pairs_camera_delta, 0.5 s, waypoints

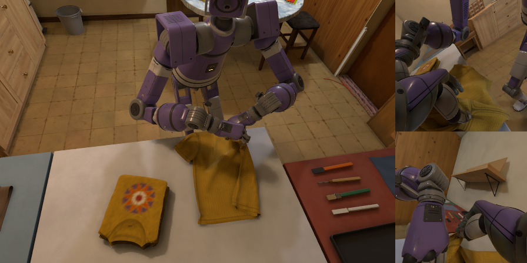R 188 24 950, 56 42 71, 77 6 -64, 0, tips 13 45 124, 20 50 126, 4 51 126, -13 47 122. L 159 5 1063, -9 59 80, 97 -13 20, 49, tips 15 -15 124, 21 -79 125, 4 -79 125, -13 -80 122. Base. Camera 1695, 5 -62 -79

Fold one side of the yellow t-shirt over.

R: position x=+0 y=-1 z=+0 thumb thumb_x=+6 thumb_y=+31 thumb_z=-16 index index_x=-1 index_y=-20 index_z=-8 middle middle_x=+1 middle_y=-10 middle_z=-5 ring ring_x=+0 ring_y=+0 ring_z=+0 | L: position x=-3 y=+18 z=+19 rotation rx=+0.1 ry=+1.2 rz=-0.9 grip=+1 thumb thumb_x=+0 thumb_y=+0 thumb_z=+0 index index_x=+0 index_y=+0 index_z=+0 middle middle_x=+0 middle_y=+0 middle_z=+0 ring ring_x=+0 ring_y=+0 ring_z=+0 | base forward=+0 left=+0 turn_left=+0.0
